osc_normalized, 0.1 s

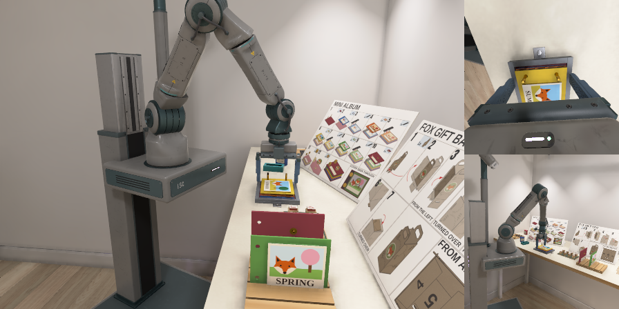R 427 114 38, -1 0 -100, 91 41 -1, 110. Base. Camera 791 -773 370, -50 83 -26, 86 52 0

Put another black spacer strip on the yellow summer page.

[0.001, 0.000, 0.010, 0.000, 0.000, 0.000, -1.00, 0.000, 0.000, 0.000]
